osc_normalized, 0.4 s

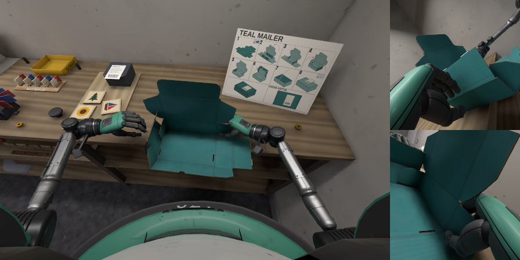R 452 -115 880, 19 58 -79, 63 55 55, 21, tips 20 34 122, 21 72 125, 4 68 125, -12 65 122, -27 67 109. L 420 204 932, 13 -71 -69, -12 68 -73, 22, tips 15 -28 124, 21 -66 125, 4 -65 125, -13 -66 122, -27 -67 110. Base. Head -1 55. Camera 77 -1 1438, 57 -1 -82, -2 -100 0

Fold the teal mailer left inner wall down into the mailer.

[0.030, 0.001, 0.001, -0.004, 0.003, 0.017, 0.38, 0.000, 0.000, 0.000, 0.000, 0.000, 0.000, 0.000, 0.000, 0.000, 0.000, 0.000, 0.000, 0.000, 0.000, 0.000, 0.000, 0.000, 0.000, 0.000, 0.000, 0.000, 0.53, 0.000, 0.000, 0.000, 0.000, 0.000, 0.000, 0.000, 0.000, 0.000, 0.000, 0.000, 0.000, 0.000, 0.000, 0.000, 0.000, 0.000, 0.000, 0.000, 0.000]
